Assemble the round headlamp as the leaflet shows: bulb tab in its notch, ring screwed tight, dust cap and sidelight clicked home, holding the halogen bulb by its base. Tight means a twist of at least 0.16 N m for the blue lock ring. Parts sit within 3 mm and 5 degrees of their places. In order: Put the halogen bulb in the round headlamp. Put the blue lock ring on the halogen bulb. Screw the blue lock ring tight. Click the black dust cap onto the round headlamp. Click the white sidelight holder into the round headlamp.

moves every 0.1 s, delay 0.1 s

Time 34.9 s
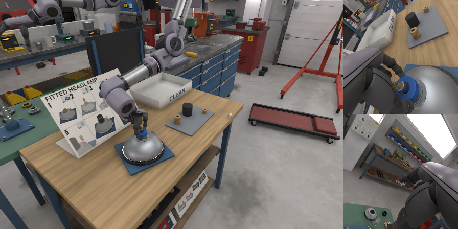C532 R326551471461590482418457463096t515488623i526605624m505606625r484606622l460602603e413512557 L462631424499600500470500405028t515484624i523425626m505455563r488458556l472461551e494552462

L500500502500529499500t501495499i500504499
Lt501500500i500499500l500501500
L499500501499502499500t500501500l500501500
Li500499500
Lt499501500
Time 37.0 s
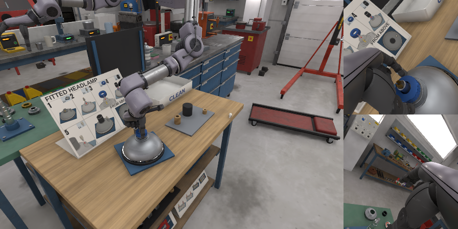C532 R326551471461590482418457463096t515488623i526605624m505606625r484606622l460602603e413512557 L461631423502600499553498415037t515489624i524418626m505457574r489460566l473463559e517554459

L502500499500450502500
L502500500500451502500
L502500500500452502500
L501500500500453502500
L501500500499456501500
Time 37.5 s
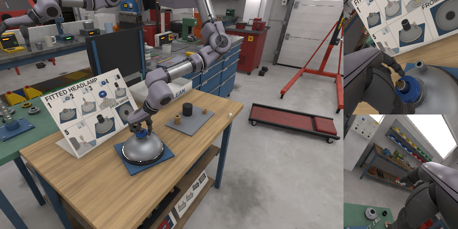C532 R326551471461590482418457463096t515488623i526605624m505606625r484606622l460602603e413512557 L462631422502600500600498492037t515489624i524418626m505457574r489460566l473463559e544553465

L501500501499455501500
L501500501499454501500
L502500502499452500500
L501500502499452500500
L501500501498451500500
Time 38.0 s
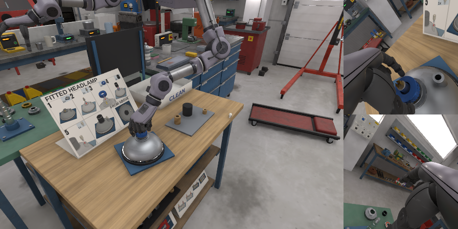C532 R326551471461590482418457463096t515488623i526605624m505606625r484606622l460602603e413512557 L463631422501600502572499570037t515489624i524418626m505457574r489460566l473463560e546562483

L501501501498451499500
L500500502499452499500
L500500503499451500500
L500500503499450499500
L500500502500451499500
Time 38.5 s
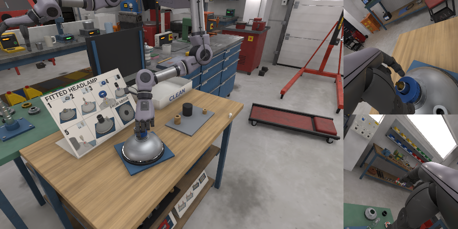C532 R326551471461590482418457463096t515488623i526605624m505606625r484606622l460602603e413512557 L464631423499600501487499599037t515489624i524418626m505457574r489460566l473463560e528571495

L499499502500451499500
L499500502500452498500i500501500
L499500502500451499500t500496500i500504500
L498499502500452499500i500505500
L499499502501465499500t500496500i500505500
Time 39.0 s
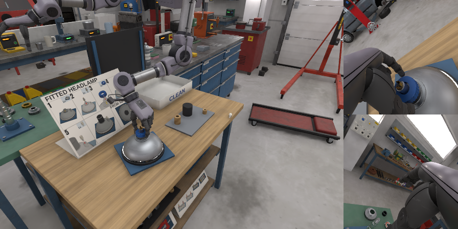C532 R326551471461590482418457463096t515488623i526605624m505606625r484606622l460602603e413512557 L464631424499600500414499551035t515489624i524420626m505457574r489460566l473463560e504569490

L499499501501485499500t500496500i500505500
Li500501500
Lt500499500i500502500
Lt500492499i499508498m500500499r500500499l500500499
L501500500500514500500t501485498i499515497m500500497r500500497l500500497
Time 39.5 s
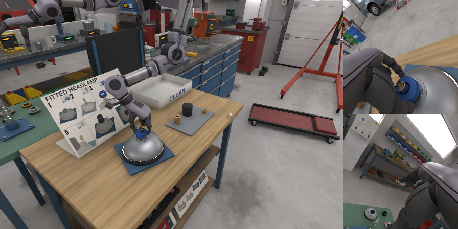C532 R326551471461590482418457463096t515488623i526605624m505606625r484606622l460602603e413512557 L463631425500600500402500522030t515485624i523423626m505457574r489460566l473463560e496566485

L501500499500534500500t501483497i499517496
L502501499500546500500t502482497i499518496m500500497r500500497l500500497
L501500499500549500500m500500497r500500497l500500498
L501500498500549500500m500500497l500500498
L501500498499548500500t501482497m500500497r500500497l500500498
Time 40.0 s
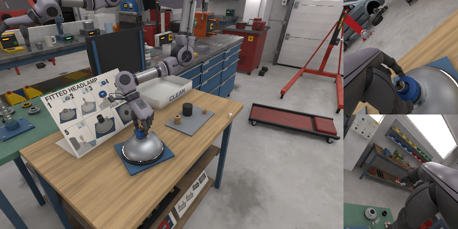C532 R326551471461590482418457463096t515488623i526605624m505606625r484606622l460602603e413512557 L464631424500600501433500574028t515484624i523426625m505457570r489460562l473463556e510571493

L501500498499550501500
L500500498500549501500m500500497r500499497l500499498
L500500498500549501500
L499500498500549501500
L499500498500549501500t503482497m500499498r500499499l500499499
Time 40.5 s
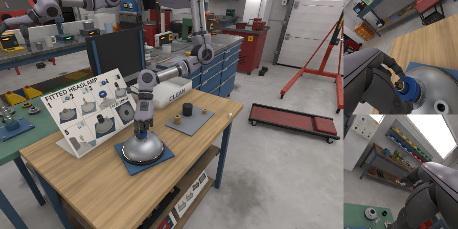C532 R326551471461590482418457463096t515488623i526605624m505606625r484606622l460602603e413512557 L464631423501600500517500598028t514484624i523426625m505457565r488459558l473462553e534569493

L499500498500550501500
L499500498500549501500
L498500499501547501500t502482497m500499499r500499499l500499499
L498500499501547501500
L498500499501545500500
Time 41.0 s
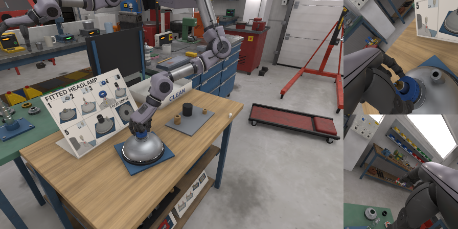C532 R326551471461590482418457463096t515488623i526605624m505606625r484606622l460602603e413512557 L463631423501600500588499547028t515484624i523426625m505455563r488458556l472461552e548559478

L498500500500544500500
L498500500501547501500
L498500500501549501500
L498500501501548500500
L498500501501549500500
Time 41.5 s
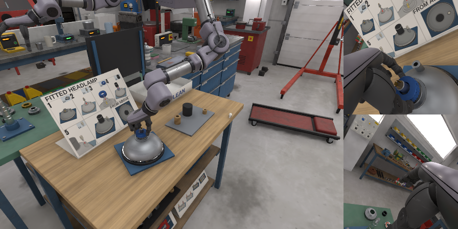C532 R326551471461590482418457463096t515488623i526605624m505606625r484606622l460602603e413512557 L462632423500600499592499462029t516484624i523426625m505455563r488457556l472460551e538553462

L498500502501549500500
L498500502501550499500
L499500502500549499500
L499500502500549499500
L500500503500549499500
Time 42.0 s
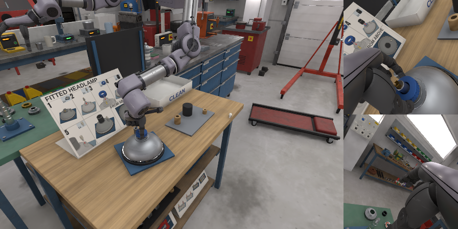C532 R326551471461590482418457463096t515488623i526605624m505606625r484606622l460602603e413512557 L462632424499600499526499403028t515484624i523426625m505455563r488457556l472460551e508554460

L500500503500550499500
L500500503500550499500
L500499502500541498500t500490499i499509499
L500499502500521498500t500499500i500501500
L499500501500506499500t500501500i500499500
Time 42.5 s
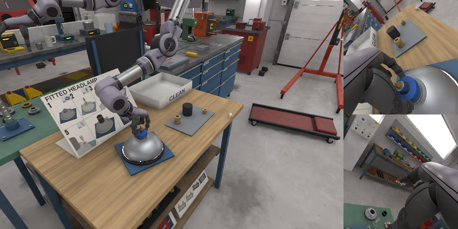C532 R326551471461590482418457463096t515488623i526605624m505606625r484606622l460602603e413512557 L462632424499600500443500418029t515484624i523426625m505455563r488457556l472460551e487553466

hold
Li500499500
Lt500501500
Lt500504500i500496500
Lt500504500i501495500m500501505r500502504l500501504
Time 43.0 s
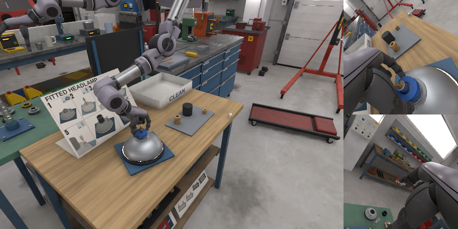C532 R326551471461590482418457463096t515488623i526605624m505606625r484606622l460602603e413512557 L462632425500600500438500421032t515486624i523423626m505455563r488457556l472460551e486553467

Lt500502500m500501506r500501505
Lm500500506r500501505l500501505
Lm500500506r500501506l500501504
Lm500501505l500501504
L500500500500491500500m500501504r500501504
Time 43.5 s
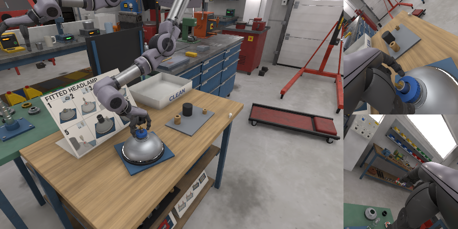C532 R326551471461590482418457463096t515488623i526605624m505606625r484606622l460602603e413512557 L462632425500600500439500421037t515489624i524418626m505456571r489459563l473462557e486553467

L499500499500471500500
L499500498500457500500
L500499498500452501500
L500500498500452501500
L500500498501452501500
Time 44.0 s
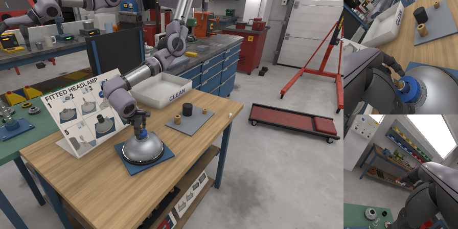C532 R326551471461590482418457463096t515488623i526605624m505606625r484606622l460602603e413512557 L462632424501600499499499400036t515489624i524418626m505457574r489460566l473462559e496553461

L499499498501451501500
L501499498500450501500
L501500499500452502500
L501500499500451502500
L501500499500451501500
